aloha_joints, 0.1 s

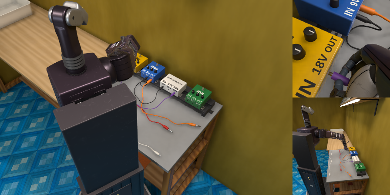R joints 67 36 -113 46 -100 67 14, 516 -401 53, 45 -26 -85, -88 -30 -37, 0, tips 16 30 89, 15 48 91, 6 37 53, -9 36 48, -18 35 43. Torso joints 801. Base. Camera -618 124 1136, 59 -34 -73, -50 -87 0
[1.168, 0.625, -1.972, 0.802, -1.748, 1.165, 0.246, 0.00, 0.016, 0.030, 0.089, 0.015, 0.048, 0.091, 0.006, 0.037, 0.053, -0.009, 0.036, 0.048, -0.018, 0.035, 0.043, 0.801, 0.000, 0.000, 0.000]

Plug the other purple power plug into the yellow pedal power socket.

[1.160, 0.615, -1.963, 0.753, -1.734, 1.162, 0.212, 0.00, 0.019, 0.052, 0.075, 0.020, 0.026, 0.074, 0.006, 0.038, 0.053, -0.009, 0.037, 0.047, -0.018, 0.035, 0.043, 0.801, 0.000, 0.000, 0.000]
